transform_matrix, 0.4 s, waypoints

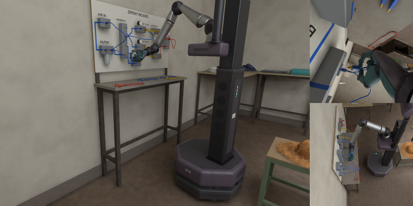R 526 367 995, 14 94 30, -19 32 -93, 0, tips 17 37 106, 24 52 108, 7 45 63, -10 43 56, -22 41 51. Base. Camera -670 1207 996, 71 -66 -25, -67 -74 2
matrix: 0.972 -0.190 0.136 0.526 -0.069 0.320 0.945 0.367 -0.223 -0.928 0.298 0.995; gripper: 0.000; thumb: 0.017 0.037 0.106; index: 0.024 0.052 0.108; middle: 0.007 0.045 0.063; ring: -0.010 0.043 0.056; little: -0.022 0.041 0.051
base: 0.000 0.000 0.000

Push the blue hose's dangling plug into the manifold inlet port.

matrix: 0.970 -0.204 0.133 0.532 -0.065 0.310 0.949 0.376 -0.235 -0.929 0.287 0.989; gripper: 0.001; thumb: 0.018 0.045 0.101; index: 0.021 0.044 0.103; ring: -0.010 0.042 0.056; little: -0.021 0.041 0.051
